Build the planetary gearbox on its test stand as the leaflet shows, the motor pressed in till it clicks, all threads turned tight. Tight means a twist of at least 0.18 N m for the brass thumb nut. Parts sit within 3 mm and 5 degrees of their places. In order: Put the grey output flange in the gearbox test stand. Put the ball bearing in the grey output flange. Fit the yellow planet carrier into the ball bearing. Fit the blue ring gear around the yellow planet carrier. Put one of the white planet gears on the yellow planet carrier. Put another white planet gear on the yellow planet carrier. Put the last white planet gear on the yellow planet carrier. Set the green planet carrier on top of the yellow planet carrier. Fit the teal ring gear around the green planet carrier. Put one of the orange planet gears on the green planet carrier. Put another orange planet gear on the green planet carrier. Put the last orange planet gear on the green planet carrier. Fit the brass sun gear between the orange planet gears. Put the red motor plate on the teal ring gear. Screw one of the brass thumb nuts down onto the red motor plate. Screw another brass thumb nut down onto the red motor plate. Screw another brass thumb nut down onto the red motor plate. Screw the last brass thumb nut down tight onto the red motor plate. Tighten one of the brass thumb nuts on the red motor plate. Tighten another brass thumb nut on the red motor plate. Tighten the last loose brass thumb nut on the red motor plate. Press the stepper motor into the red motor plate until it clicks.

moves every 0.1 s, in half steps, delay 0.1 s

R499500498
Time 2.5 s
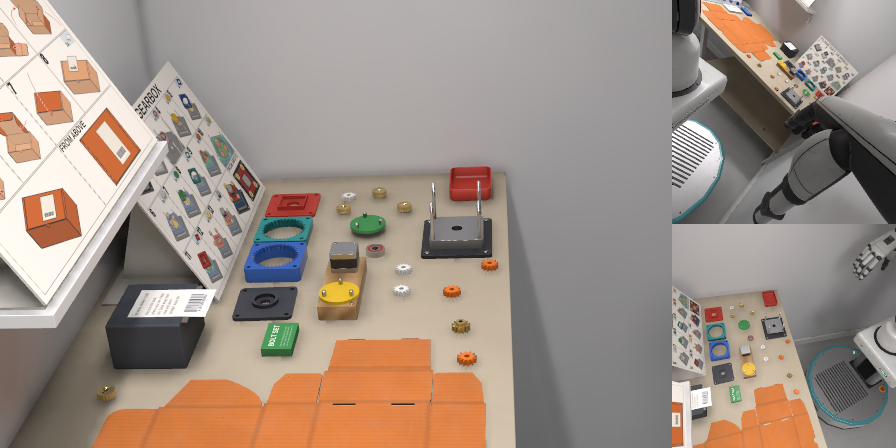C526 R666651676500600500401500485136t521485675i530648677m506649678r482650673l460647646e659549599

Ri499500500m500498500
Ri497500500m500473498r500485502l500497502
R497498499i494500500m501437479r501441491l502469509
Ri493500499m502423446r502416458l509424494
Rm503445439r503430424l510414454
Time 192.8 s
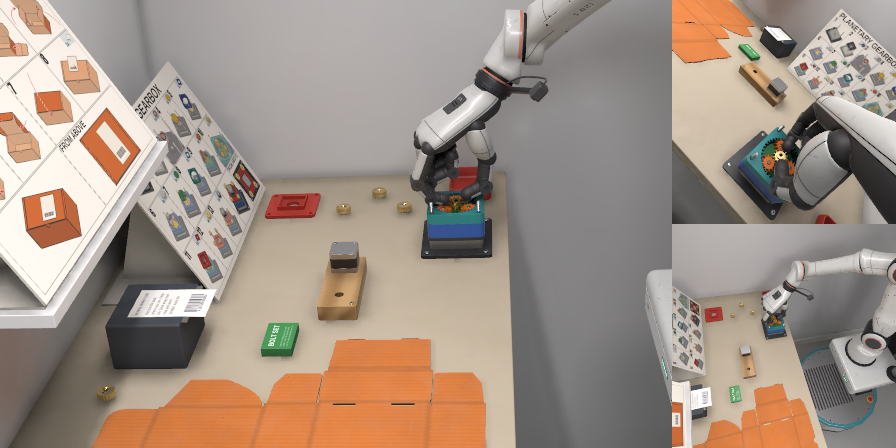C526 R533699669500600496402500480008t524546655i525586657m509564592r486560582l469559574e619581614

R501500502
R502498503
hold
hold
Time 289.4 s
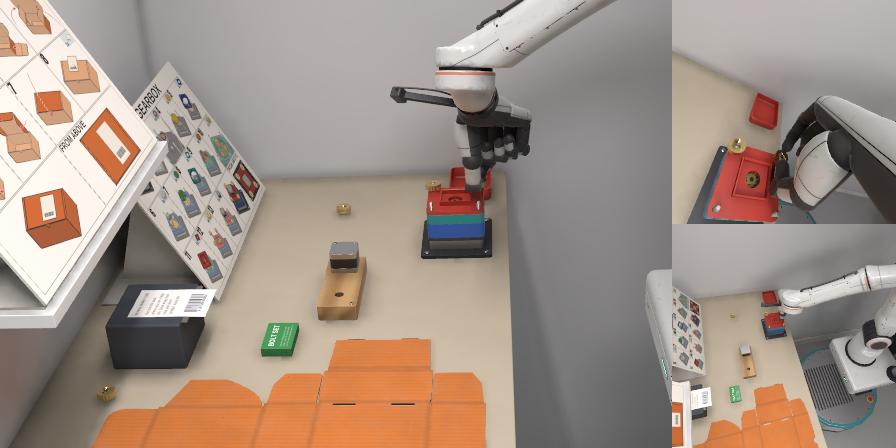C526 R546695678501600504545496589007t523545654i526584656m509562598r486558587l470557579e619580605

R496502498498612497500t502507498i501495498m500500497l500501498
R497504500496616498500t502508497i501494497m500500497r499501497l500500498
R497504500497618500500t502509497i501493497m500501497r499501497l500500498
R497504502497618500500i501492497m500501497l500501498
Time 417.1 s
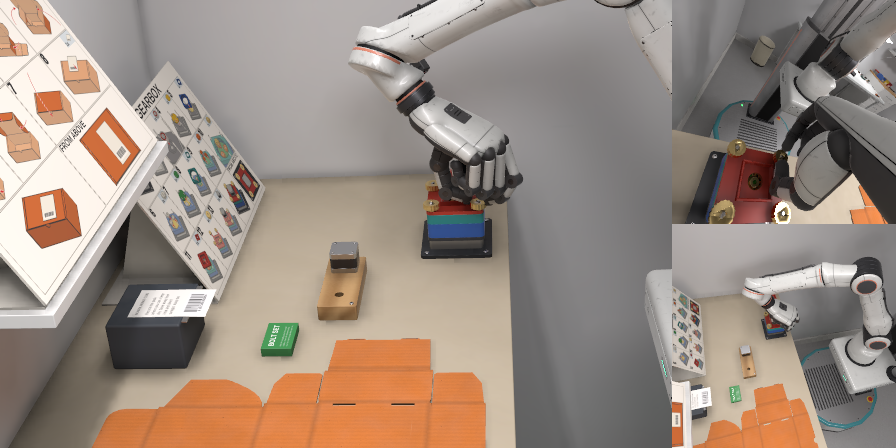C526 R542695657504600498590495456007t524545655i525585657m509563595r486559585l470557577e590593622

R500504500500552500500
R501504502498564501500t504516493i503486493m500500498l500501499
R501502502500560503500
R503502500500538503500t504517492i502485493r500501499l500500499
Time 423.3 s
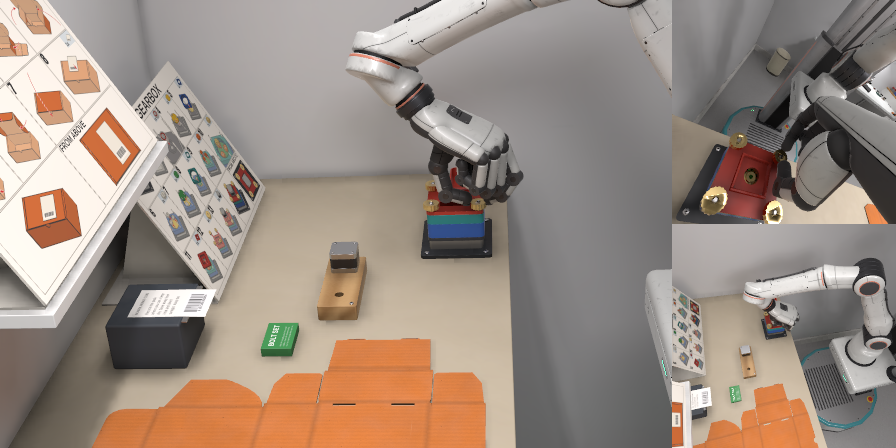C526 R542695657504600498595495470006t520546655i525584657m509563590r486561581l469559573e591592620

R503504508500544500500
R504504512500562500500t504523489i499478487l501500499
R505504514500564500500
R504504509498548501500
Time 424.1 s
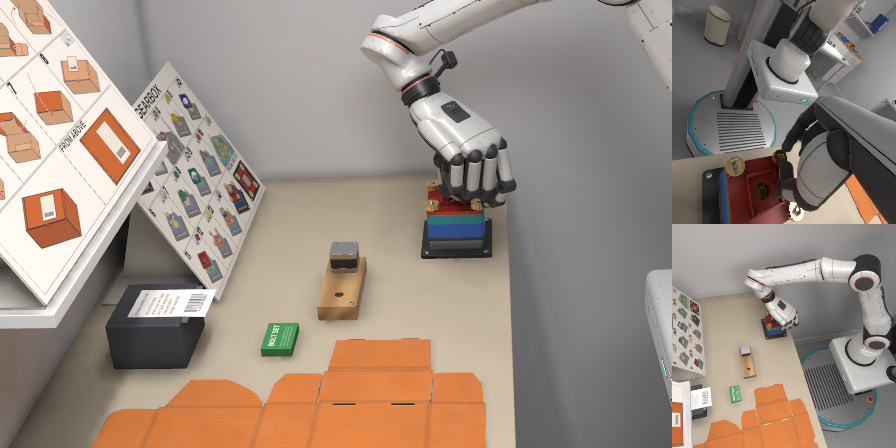C526 R542695657503600497570496428006t516547654i525584657m509564589r486561580l469560572e592593626

R504502505500500500500t505510496i502490495
R504502505500498500500t500499500i500499500
R504496505i500501500
R502488503t500498500i500502500
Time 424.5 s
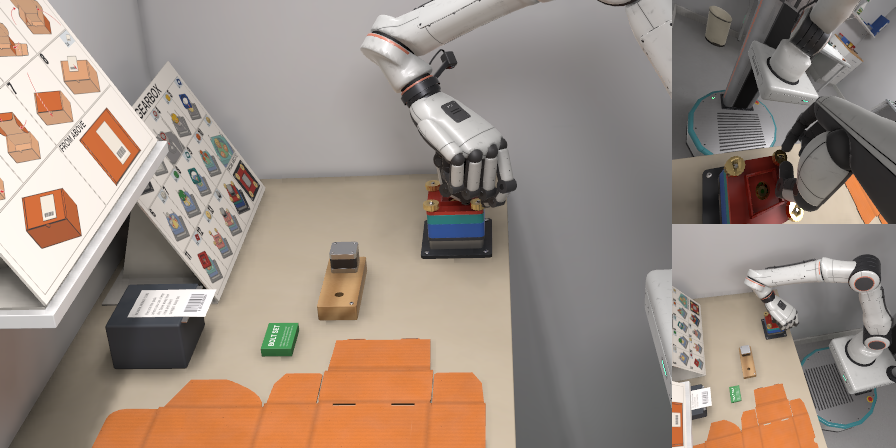C526 R542695657503600497571495429006t516547654i525584657m509564589r486561580l469560572e592593626

R500478503498496501500t500497500i500503500
R496474505500484500500t502495500i499506500m500499503r500499502l500499502
R493482510500464500500t505496500i499506499m500499508r500497505l501498505
R489492516500444500500t506498500m499499508r500497509l502496506
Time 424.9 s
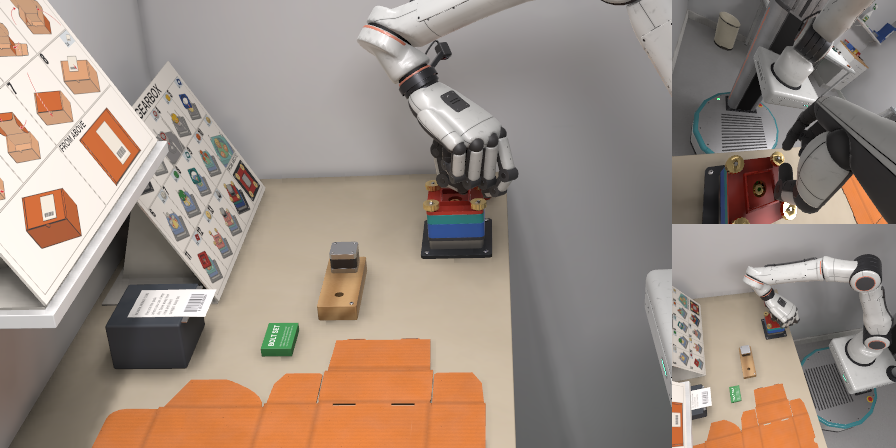C526 R541691659503600497577496436012t517543654i525589657m509564591r486561581l469559573e592593625

R486498521502426499500m499500509r500499506l501498507
R481500525502412499500t503500500m500499507r500500505
R481500527502404499500m500498506r500500503l500500504
R482500529502400499500m500499504r500500503
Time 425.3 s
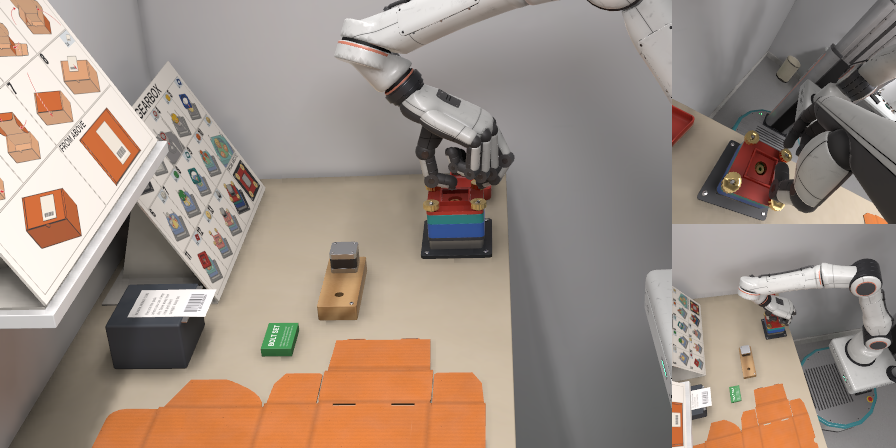C526 R538691664504600498599496488014t523541654i524592656m509562602r486559589l469556581e589593621

R479498529503398500500r500500503l501500503
R479498529503398500500t501500500r500499502l501500502
R481496527503398500500r500499502
R482496529504398502500
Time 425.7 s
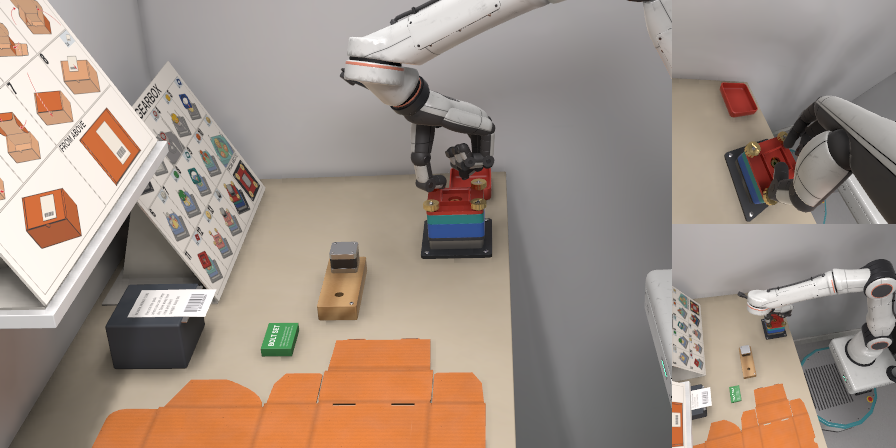C526 R533691670504600501580496560014t524541654i524592656m509561605r486558593l470556584e595588613

R482496529502400503500
R482498526502404503500
R484498525502412503500
R487496520502426503500
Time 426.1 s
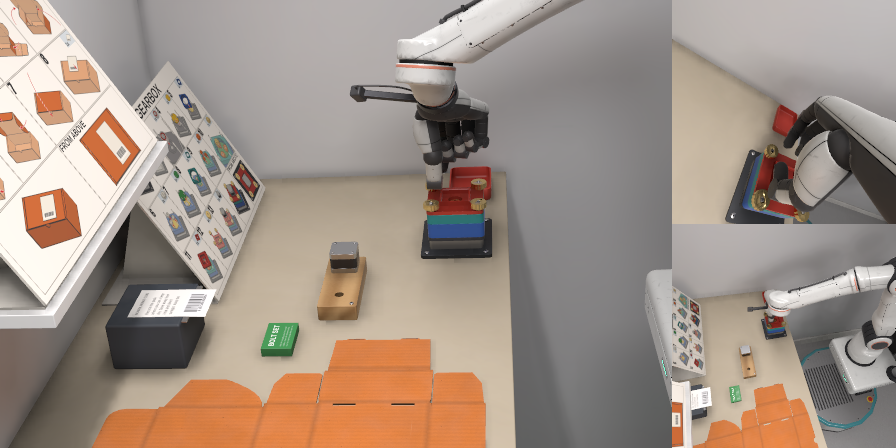C526 R529691677502600503519496598014t524541654i524592656m509561605r486558593l470556584e610582607

R491502514502446503500
R494512509501464504500
R498518504501480504500
R501520502
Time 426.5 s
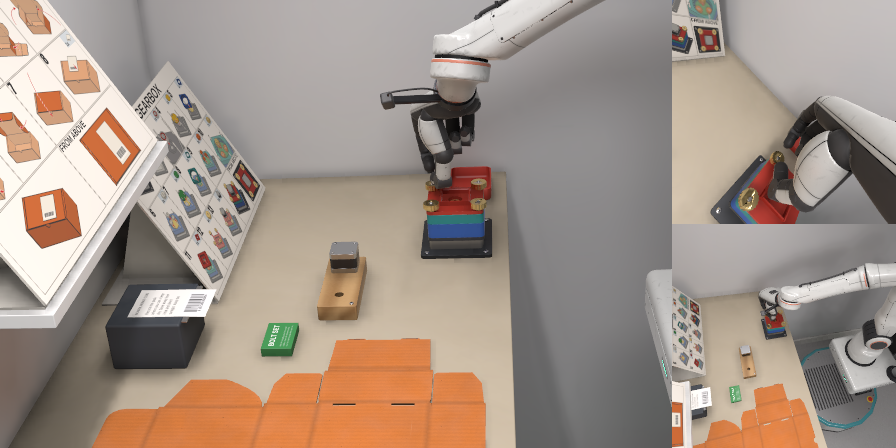C526 R526692680500600504482496598014t524541654i524592656m509561605r486558593l470556584e618580605

R500518500501498502500t500505500i501496500
R500510500
Ri500495500
Rt500498500i500495500
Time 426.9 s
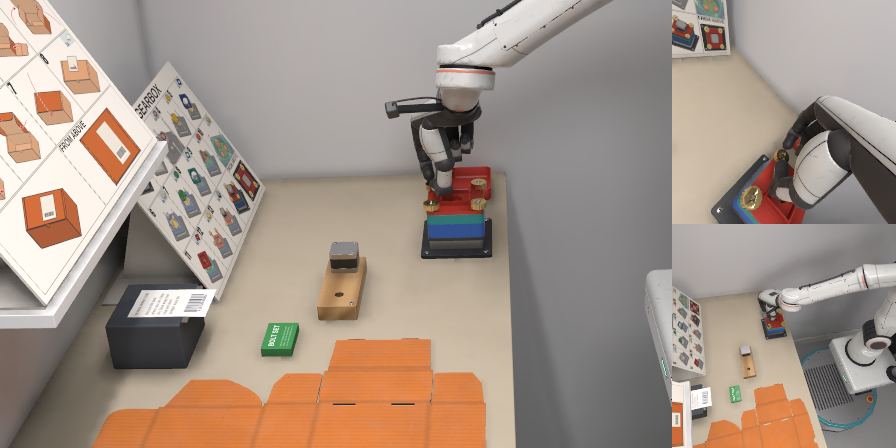C526 R526696680500600504480496598008t525545654i525589656m509561605r486558593l470556584e618580606

R502500499500502500500t500497500
R500500500500506500500i501495500
R502500499500524500500t500503499i500497498
R502500499500546500500i500497498m500500498r500500498l500500498
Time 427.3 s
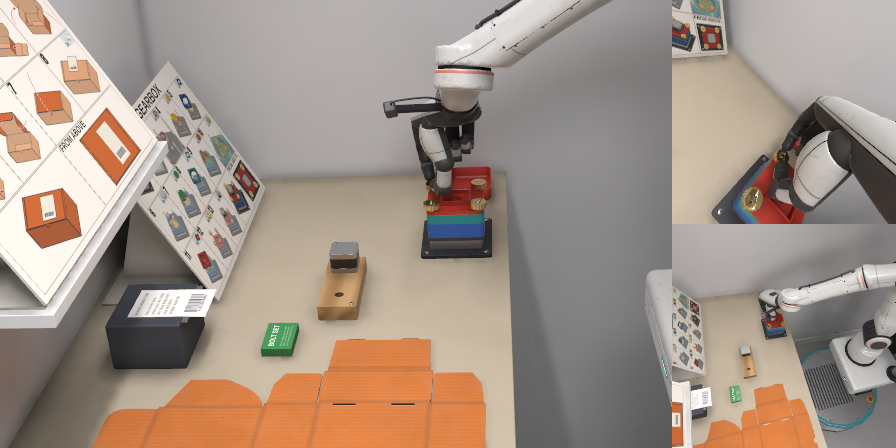C526 R526695680500600504485496599009t524543654i525585657m509561605r486558593l470556584e617581606

R500502497500558500500t500505499i500497498m500500497r500500497
R500500497500562500500i500497499l500500497
R500500497499562498500t501504499i501496499m500500497r500500498
R499502496499564498500t502505499i501495499r500500498l500501498
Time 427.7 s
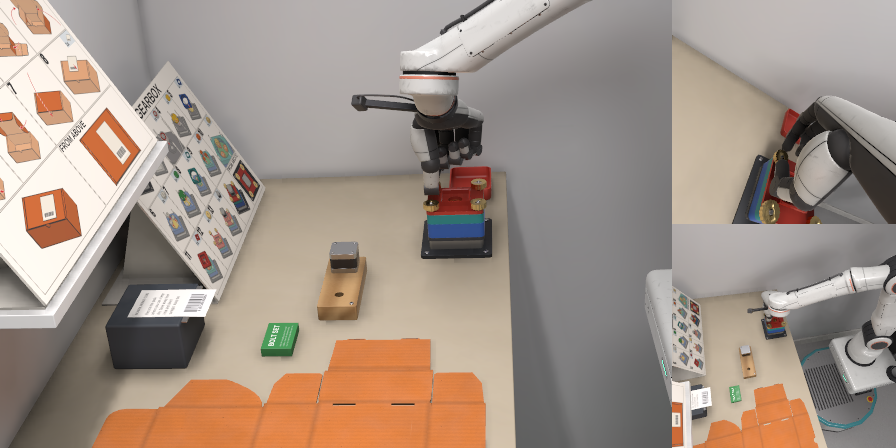C526 R527695680500600504527496596006t523545654i525585656m509561602r486557591l470556582e608583609

R498502497499564498500t502506498i501494498m500500498
R499502498499562498500m500500498r500501498l501501498
R500502497498562497500t503507498i501493497
R500502497498564497500t503508497i501493497r500501498
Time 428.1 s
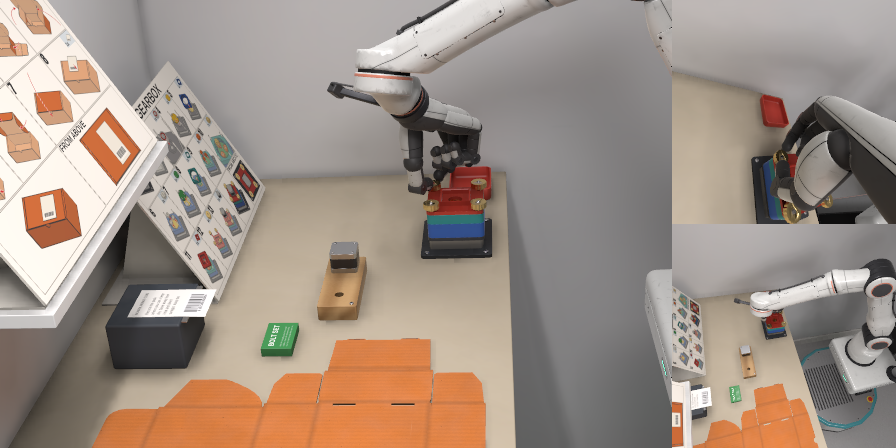C526 R526695679502600504568496573006t523545654i526584656m509562599r486558588l470557580e595588613

R499502498499546498500t503509497i501492497m500501499l500500499
R498502501500522500500i501491496
R500502500t504510496i502490495m500500498r499500499l500500499
hold
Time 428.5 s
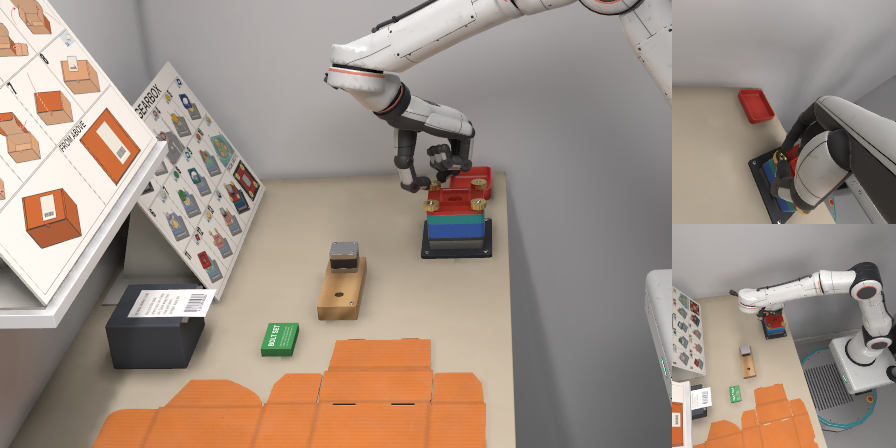C526 R526695679504600503585496552006t522546654i525585657m509562598r486558587l470557579e587594618

hold
R500502500497516500500t504511495i502488494m500500499r500501499l501500499
R500502500497544500500
R499502498500562500500t505513495i502487494m500501499r500501498
R499502498500566500500
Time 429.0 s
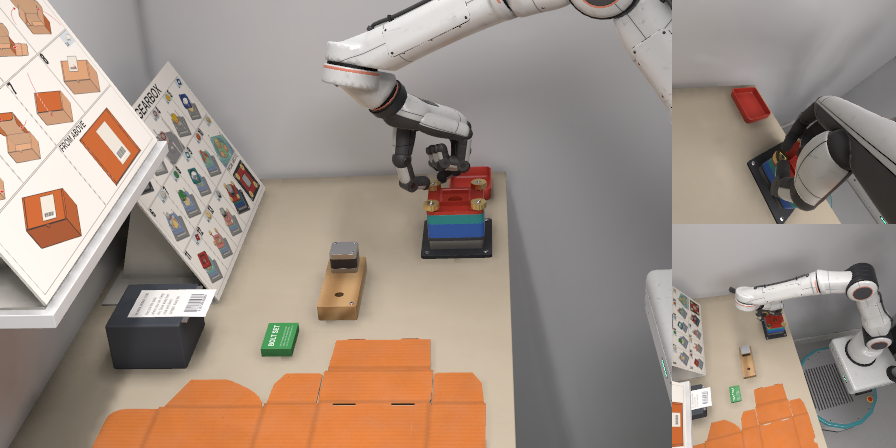C526 R526695679504600501592496539006t522546654i526584657m509562596r486559586l470557578e584596620

R500502500498550501500t506514494i502486493m500501498l500501499
hold
R500504500t507515493i502485492r500500499l500500499
R500504500499502498500
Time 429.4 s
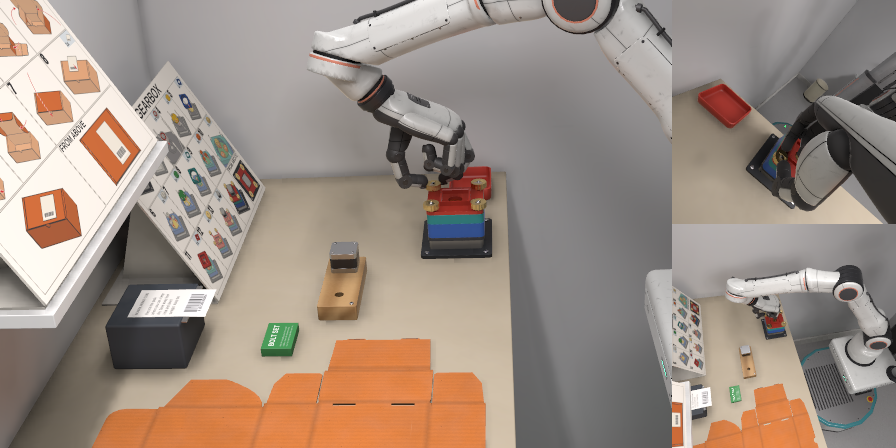C526 R526695678504600500600496507007t521546655i526585657m509563594r486559584l469558577e579602626

Rt507517493i502484492m500500499r500501498l501500499
hold
Ri503483491m500500499l500501499
R500502500500518500500t508518492m500500499
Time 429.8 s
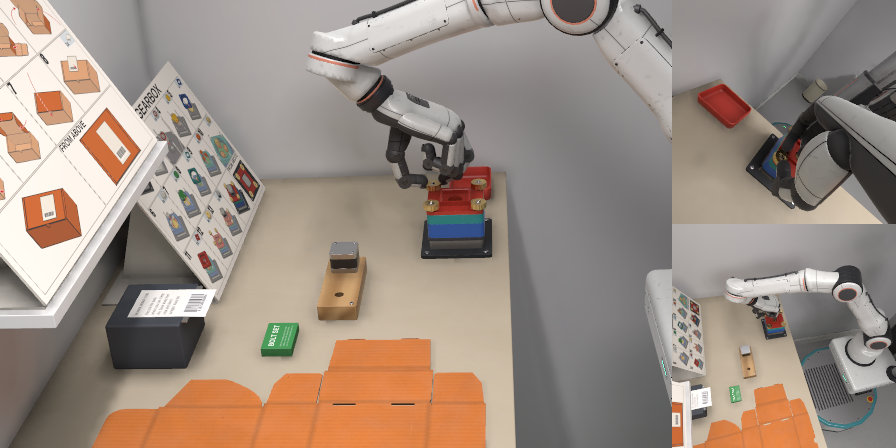C526 R526695679505600500600495507006t521546654i525585657m509563593r486560583l470558575e578602626

R500502500500544500500t508519491i504482490r500500499l500500499
R500504500498562501500
R500502500498568501500t508520491i503481490m500500499r500501498l501500499
R501502502498550501500t509521490i502480489m500500498
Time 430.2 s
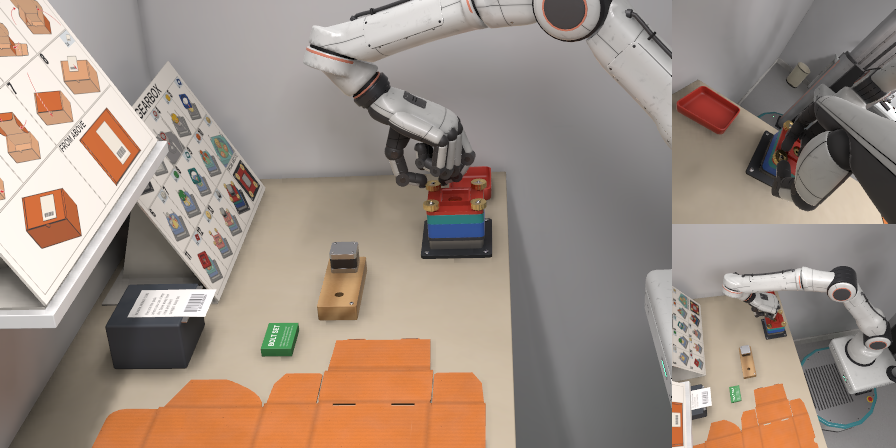C526 R526695678504600499598496480007t521546655i527585657m509563592r486560582l469558574e576606631

R501504502500524500500
hold
Rt510522490i504480489m500501499l500501499
Rt510523489r499501499
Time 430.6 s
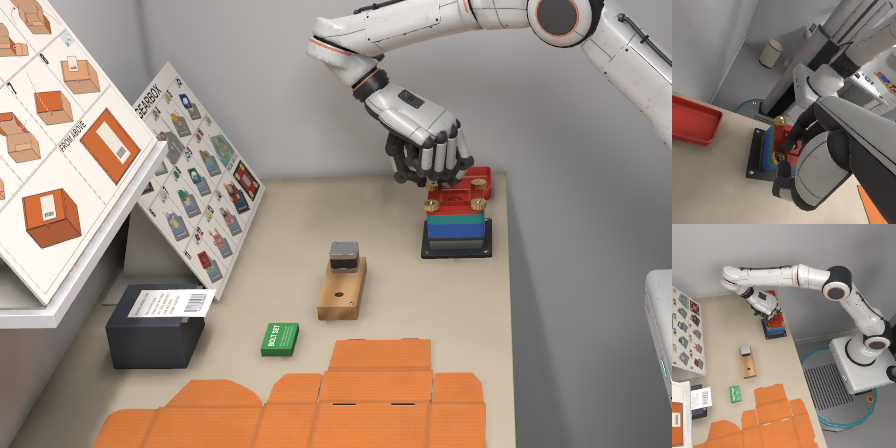C526 R525695678504600498591496459006t520546654i525584657m509563591r486561581l469559574e575609634

R504502505498518501500
R504502505498544501500
R502502506500560500500
R505502506500566500500
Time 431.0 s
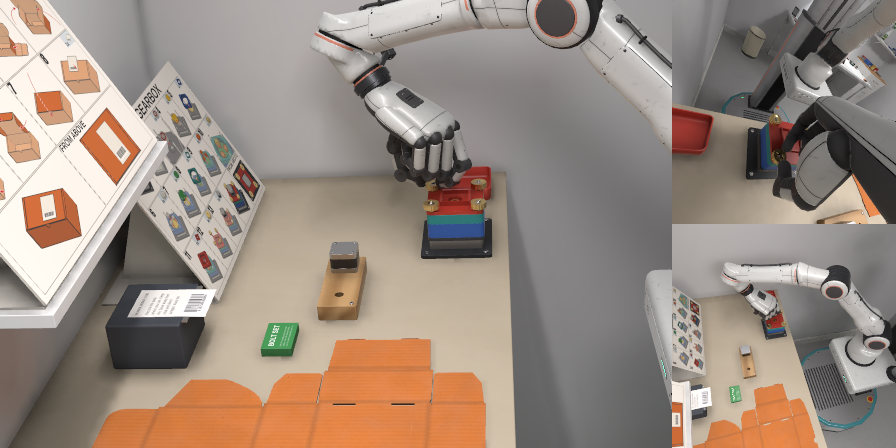C526 R525695678503600497581496441006t519546654i525584656m509564590r485561580l469560573e576610637

R505502506498550501500
R506502505498524501500t513523489m500500499r500500499l500500499
R506502505
hold
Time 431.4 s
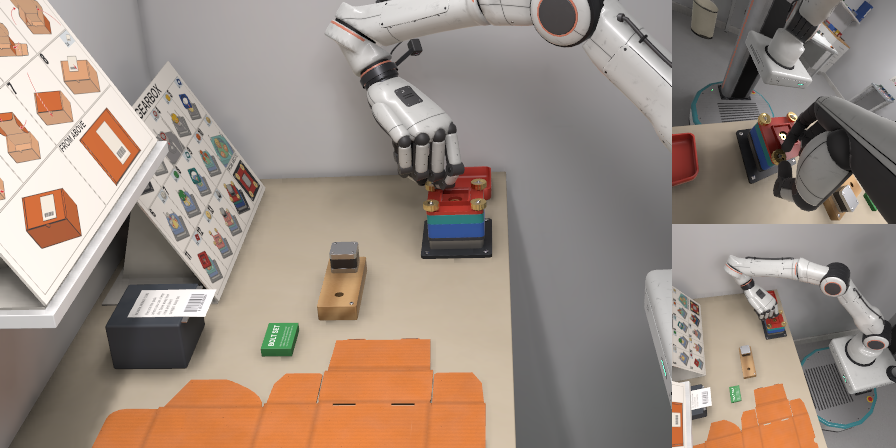C526 R524695678503600496562495421006t519546655i526583656m509564589r486561580l468560572e578611641

Rt512522489
Rt506511496i501491496
R506502505500500500500t499500500i500499500
R506496505t500499500i500501500
R506486505500502500500t500498500i500502500
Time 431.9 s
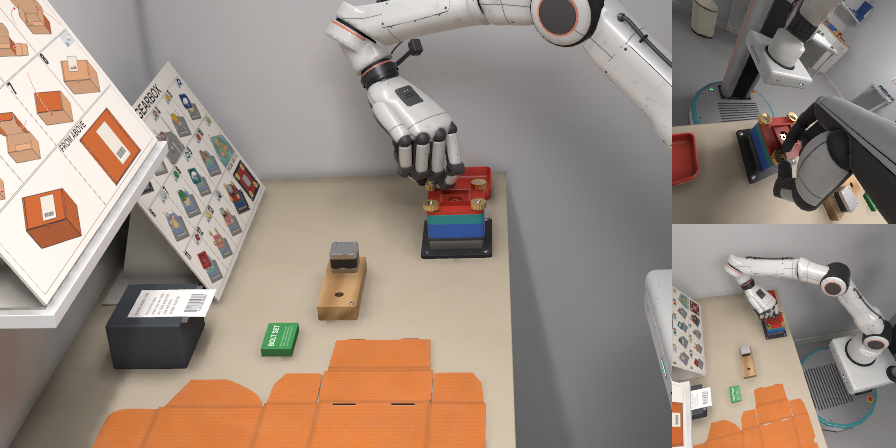C526 R524695678503600496562495422006t518546655i525584657m509564589r486561579l468560572e578611641

R504478502500496500500t501497500i500503500
R506474498500484500500t501495500i499506500m500499503r500499502l500499502
R510482497500464500500t503497500i499506500m500498509r500498506l501498505
R516490498500444500500t504498500m500497511r500498505l502496506
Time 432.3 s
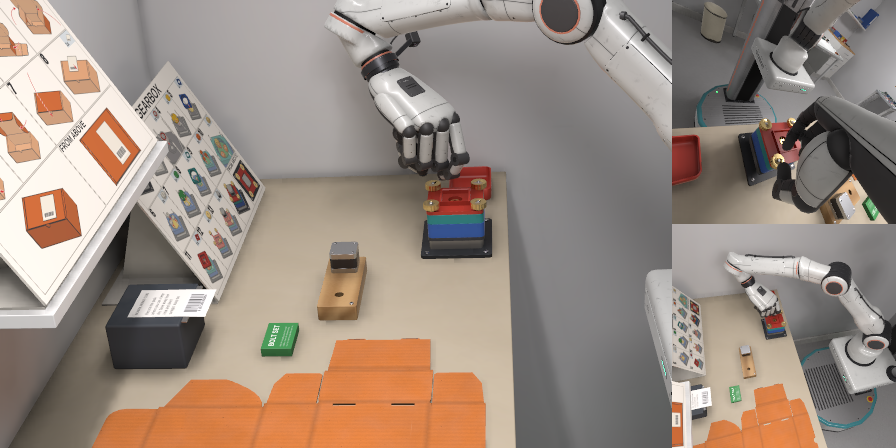C526 R526691679502600496568496427012t520542655i525589657m509563591r486560581l468559573e578610640

R521498494500426500500m500499510r500498509l501499505
R526498495502412499500t502500500m500500507r500500505l500500505
R528498497502402499500t501501500m500501505r500501505l500500504
R528498497502398499500t501501500r500500503
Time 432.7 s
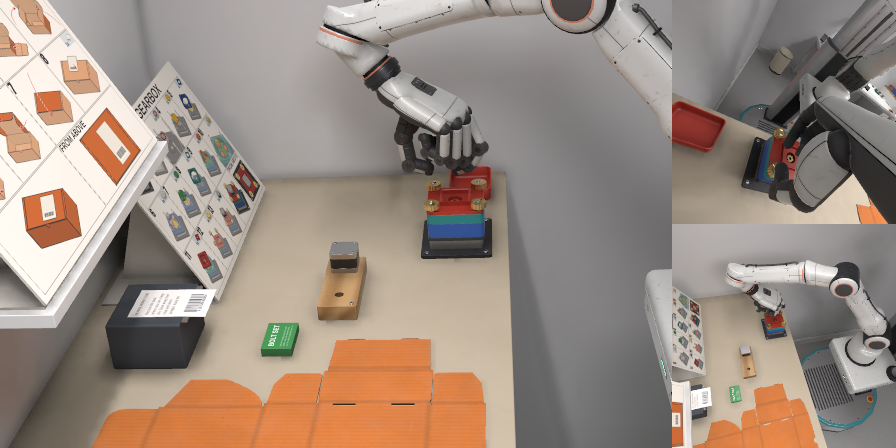C526 R530691679503600498597497477014t523541655i524592657m509561603r486558589l469557580e580603632

R529498495503398498500l501500502
R529496495503398498500r500499502l501500502
R529496495502398499500r500499502
R529496495502398499500l501499501
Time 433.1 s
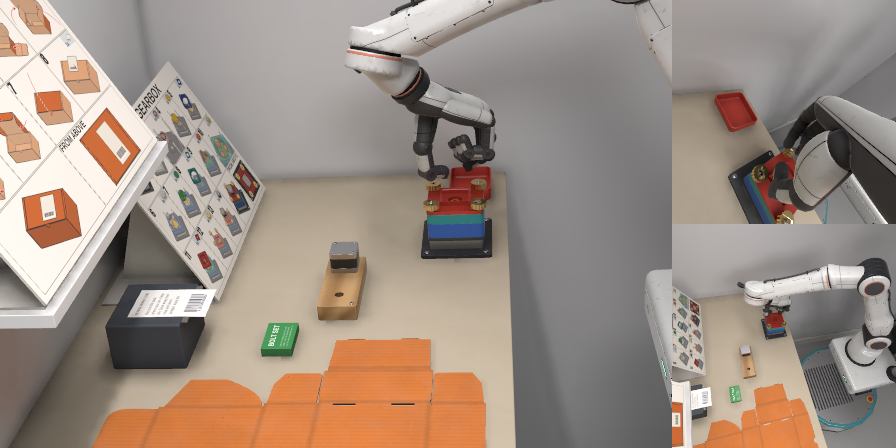C526 R536691678504600501585497552013t524542655i524592657m509562605r486558593l469556583e593590617

R529498495503400500500l501499501
R528498497503402500500
R528498497501412502500
R523498497501426502500
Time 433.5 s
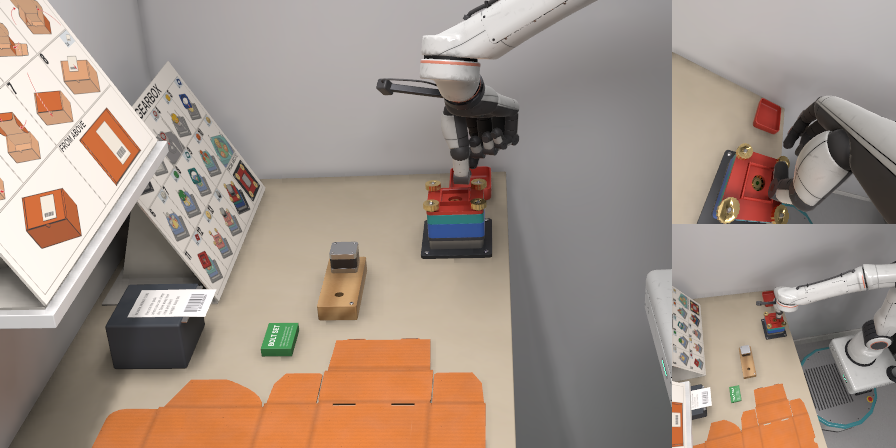C526 R542691678503600503528496596013t524542655i524592657m509562605r486557594l470555585e617581605

R518504497502444503500
R513512498502462503500
R507518500501480502500
R502522499i500499500
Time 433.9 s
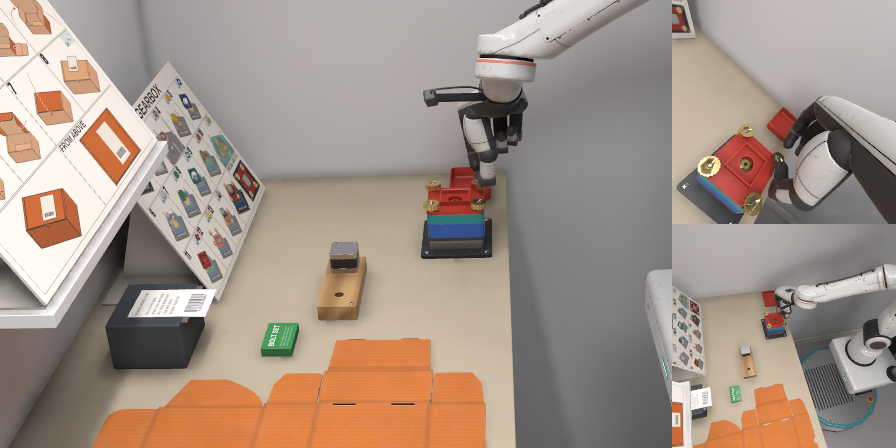C526 R545692678500600504490496599013t524542655i524592657m509562605r486557594l470555585e632579598

R500518500t500505500i500495500
R500510500
Ri501495500
Rt501498500i501495500
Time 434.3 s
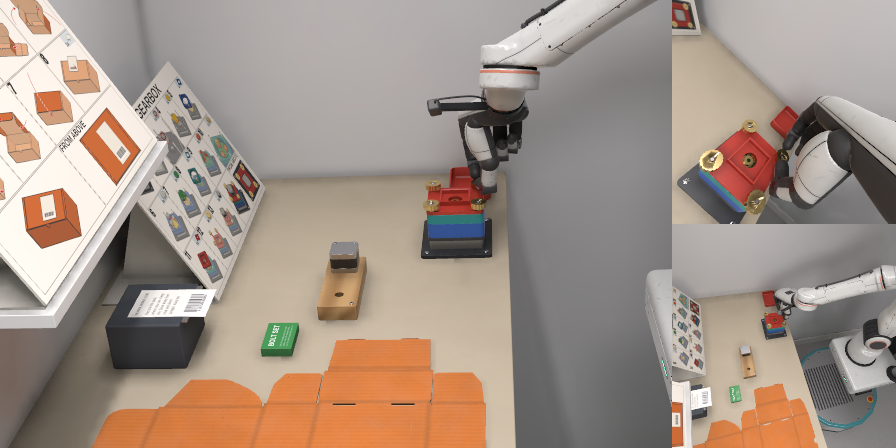C526 R545696678500600505489495599008t524545655i525588657m509562605r486557594l470555585e631579599

Ri500499499
R502500499500506500500t501502499i501496498m500500499r500500498l500500499
R502502499500522500500t500504499i501495498m500500497r500500497l500501498
R500500497500544500500l500501497
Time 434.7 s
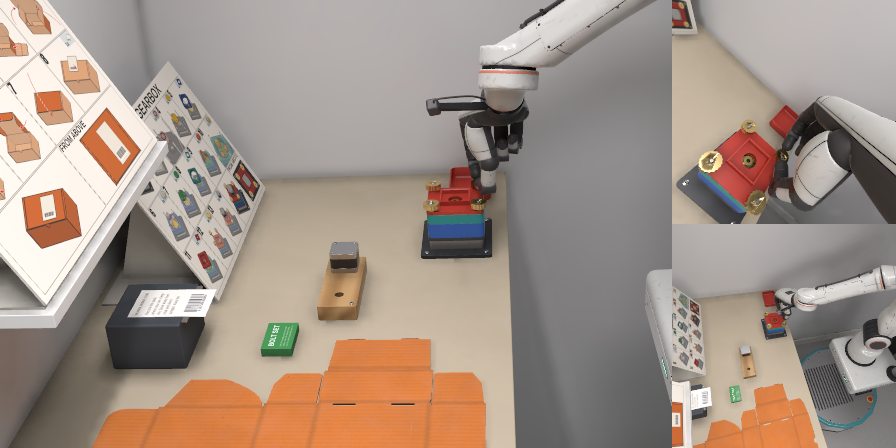C526 R545696678500600505493495600008t525545654i525586657m509562604r486557593l470555584e630579599

R500500497500558500500m500500497r500501498
R500502497499562498500t501503499
R499502498499564498500t501504498r500500498
R499504498499564498500t501506498i500496498m500500499r500500498l501500499
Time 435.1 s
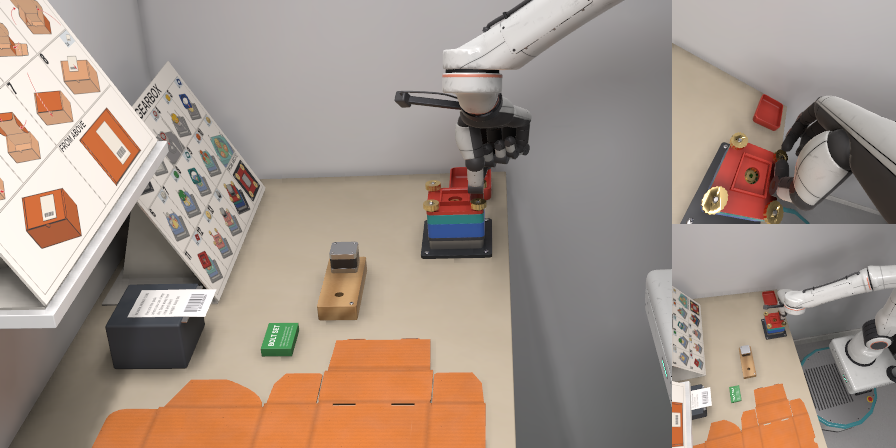C526 R546695678501600504535495593006t524545655i526584656m509562601r486558590l470556582e621580604

R499502498499564498500i500495498m500500498
R499502498499562498500t502507498i501494498l500500498
R499502498497562500500
R499502498497564500500t502508497i501493497m500500499r500501498
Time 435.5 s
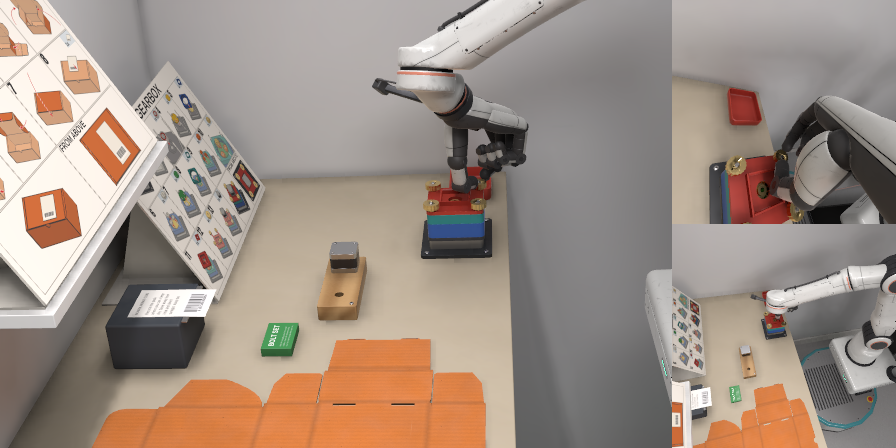C526 R545695677503600503574495567006t524546655i526584657m509562599r486558589l470556580e607583610

R499504498499546498500
R500504500500520500500t502509496i501492496m500500498l501501499
hold
Rt503510496i502491496r499500499
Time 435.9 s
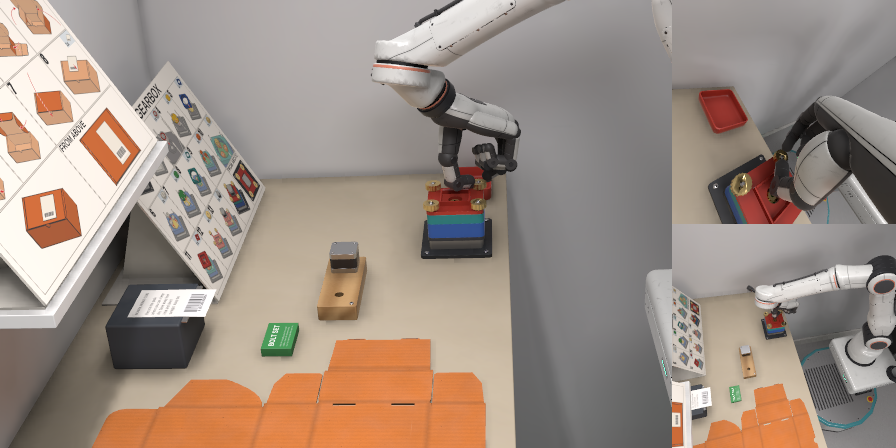C526 R545695677504600502589496544006t524546655i525584656m509562598r486558587l470557579e599587615

hold
R500502500499518498500t503512495i502490495m500500499r500500498l500500499
R500502500499544498500
R500502500498560501500t502513495i501488495m500500498l500500499
R500502500498564501500
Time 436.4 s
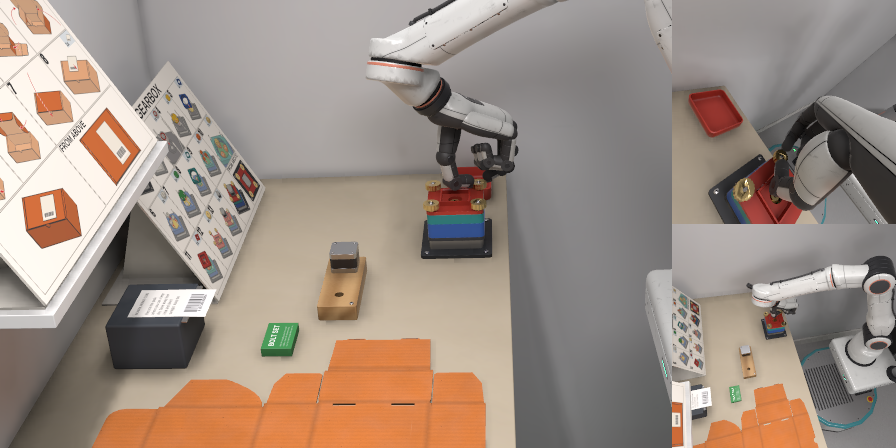C526 R545695676505600501595495530006t524546655i526584656m509562596r486558585l469557578e595589618

R500504500500548500500t503514494i502487494r499501499l501500499
R500504500500522500500
Rt504516493i503486493m500501499r500501498l501501499
hold
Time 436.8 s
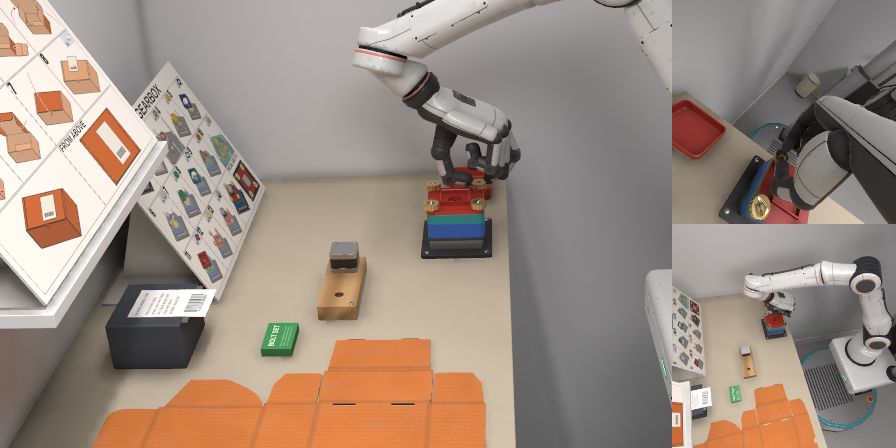C526 R545695676504600500600496497006t524546655i525584657m509562595r486559585l470557577e591593623

hold
R501504502500516500500t503517492i502485492m500500499l500500499
R501504502498538501500
R500504500498552501500t504519491i503484491m500500498r499501498l500500499
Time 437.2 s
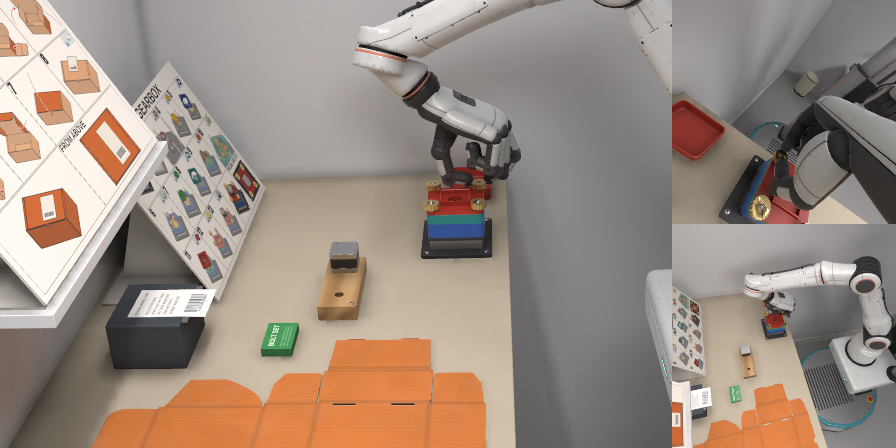C526 R545695676504600500600496493006t524546655i526584657m509563594r486559583l470558576e590593624

R500504500500558500500
R500502500499560498500
R501504502498560501500t505520490i503482490m500500499l501501499
R501504502498558501500
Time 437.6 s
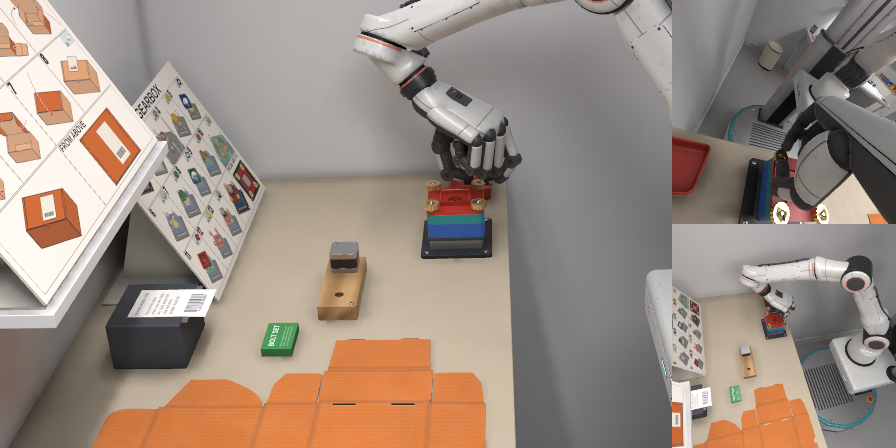C526 R544695676504600498588495453006t523546655i526584657m509563592r485560582l469558575e588597631

R500502500498558501500t507521490i503481490m500501499r500501499
R501502502498544501500
R503502500500522503500t508522489i504480489m500501499r500501498l500500499
R503502500
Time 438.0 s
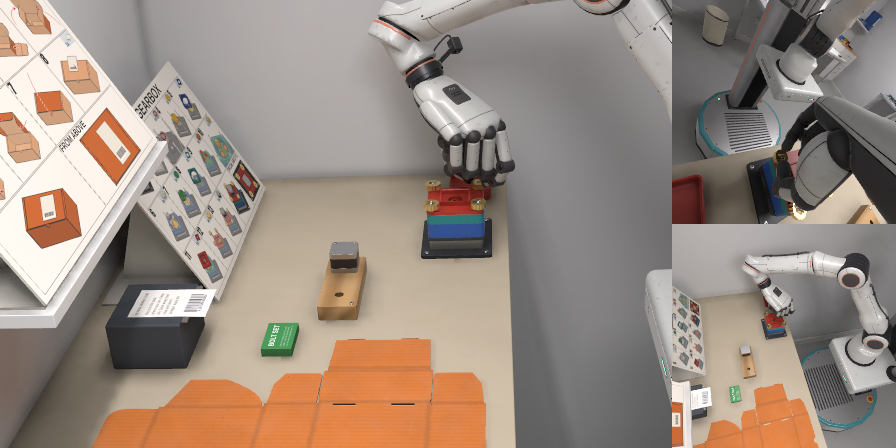C526 R544695676503600496564495423006t521546654i526584657m509564591r486561581l469559574e589599636

hold
hold
R506502505500510500500t506523488i500479488m500500499l500500499
R506502505500526500500
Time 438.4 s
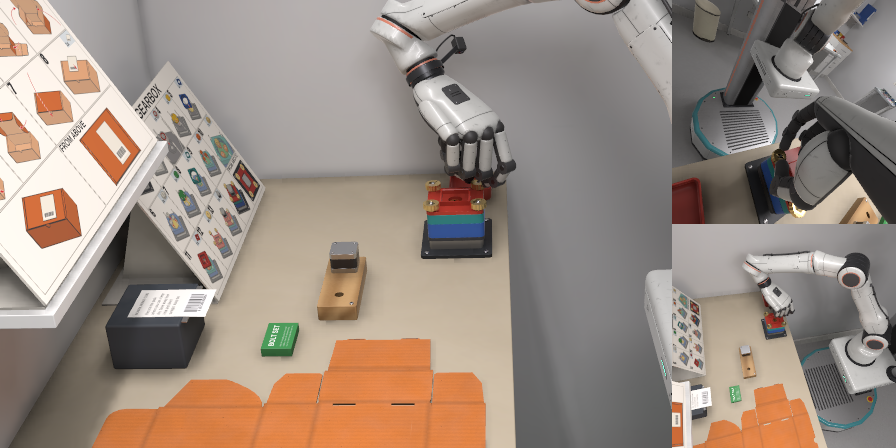C526 R543695676502600496562495422007t524546655i530584657m509564590r486561580l469559573e590599636

R504502502500538500500
R504502502500540500500i504480489m500500499
R504502502501530502500
R504502502500516503500
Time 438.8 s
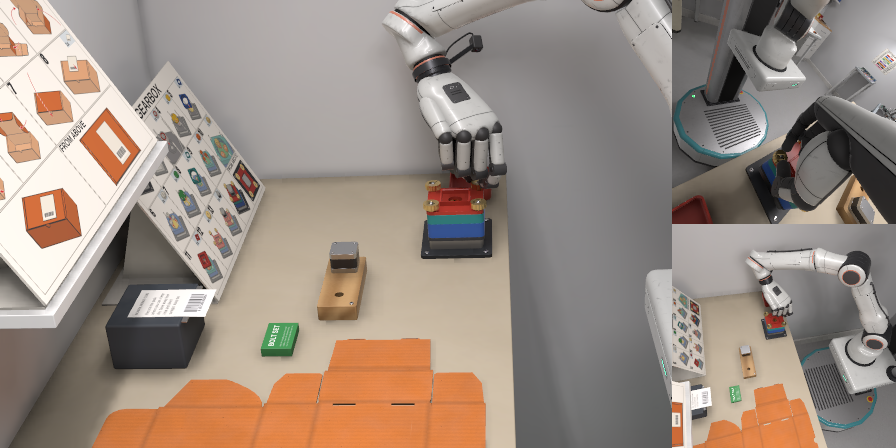C526 R543695676502600496543495410007t521546655i525584657m509564589r486561580l468559572e592599638

hold
Rt511523488
Rt510522489i504481489
R503502500t505511496i502490496
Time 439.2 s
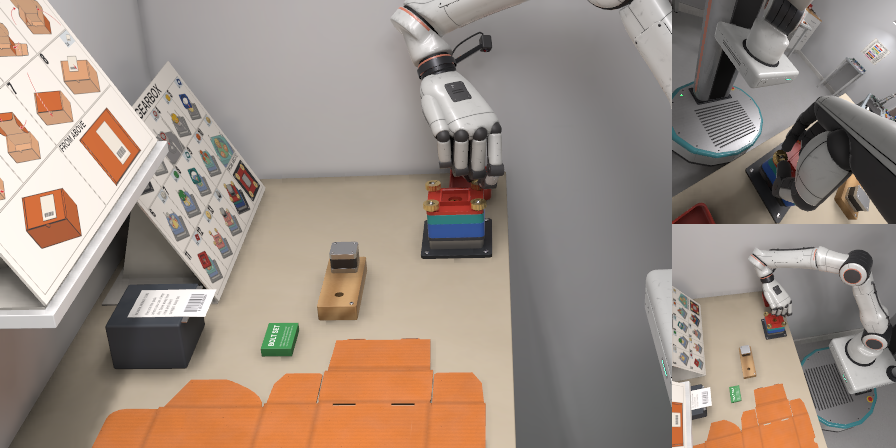C526 R543695677501600495538495408007t520546655i525584657m509564589r486561580l468559572e593598638

R503500500t499500500i499500500
R504498499502474499500t499499500i499501500
R504496499500432500500t500498500i499502500
R503496498500402500500t501497500i500503500
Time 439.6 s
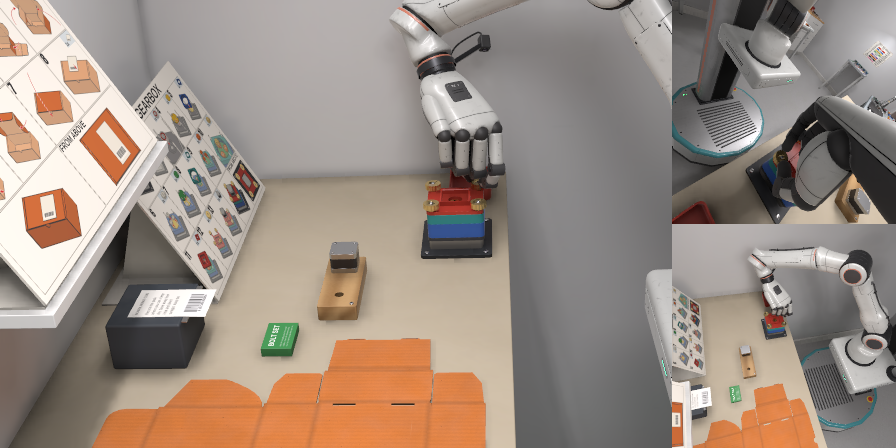C526 R544695677501600496545495411007t520546655i525585657m509564589r486561580l468559572e592598638

R503496498502388499500t501495500i499506500m500499504r500499502l500499502
R503496498503382498500t502497500m500499508r500500505l502496504
R503498498503382498500t503499500m500499508r500499507l501499506
R503498498503382498500i500501499m499500509r500499504l501499504
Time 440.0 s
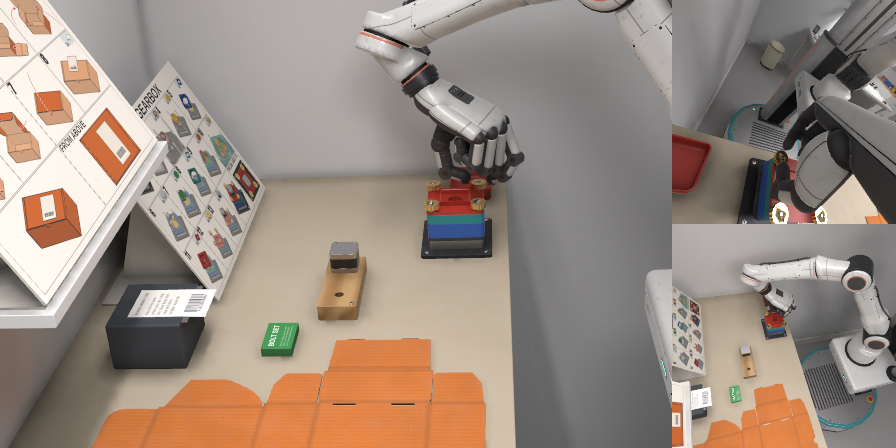C526 R544695677503600498596497471014t521541655i524590657m509563593r486560582l468557574e589595628

R504496499502382499500m499499508r500496506l500501506
R504494499502384499500t501500500m500499507r500497505
R504496502503386500500m500500503r500498505
R503498500503390500500m500500502r500500503l501500502
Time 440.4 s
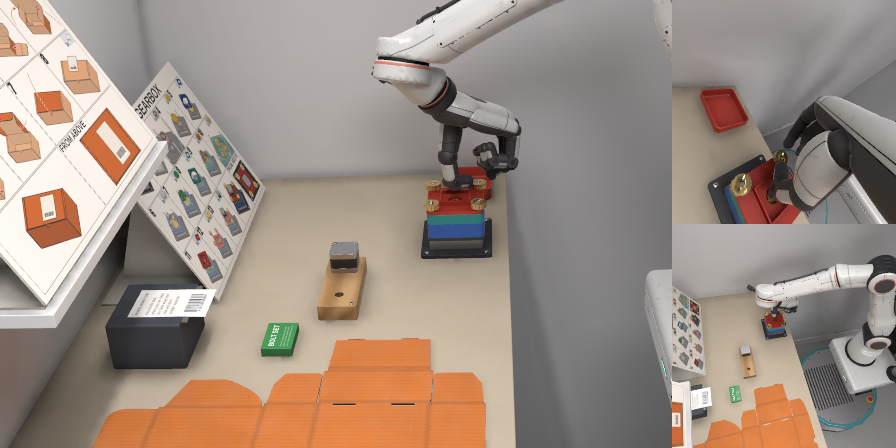C526 R545695677504600501583497555013t524542655i524592656m509562603r486557590l469557581e601586613

R502498499503398500500r500500503
R502500499501404502500t500502500i500499500l501498502
R501500502501408502500t500505500i500495500
R501500502502412503500
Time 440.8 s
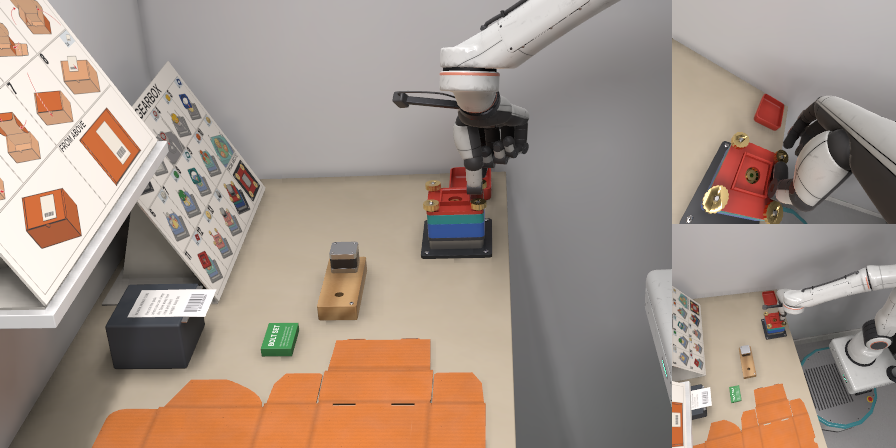C526 R545695678502600503519497598013t524542655i525592656m509561605r486557593l470556584e622580603

R500500500501420504500i500495500
R503500500501454504500t500498500i501495500
Rt500498500i500499500
R502498499501502502500t500502498i501497498m500500499r500501498l500501499
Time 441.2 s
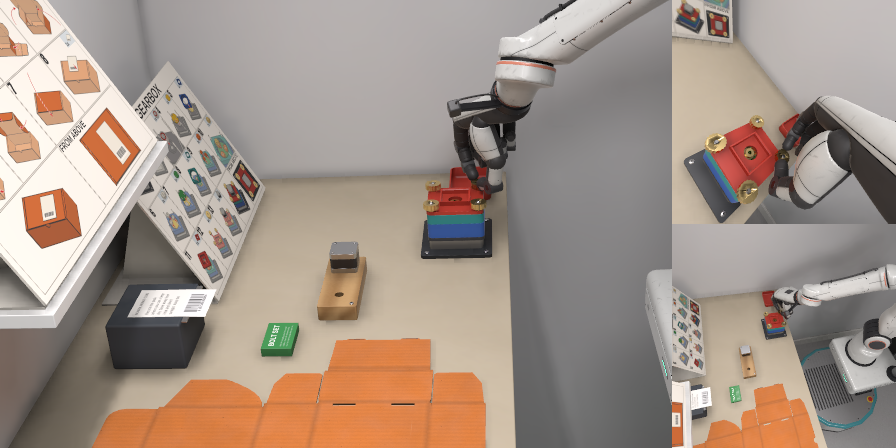C526 R545696678500600504467497594008t525545655i525587657m509561605r486557594l470555585e634579597

R502498499501514502500t500505498i500496498m500500497r500501497l500501498
R502500499501534502500t500504499r500501497l501501497
R502502499500552500500m500500497r500500498l501500498
R500502497499562498500t501504499i501496499r500500498
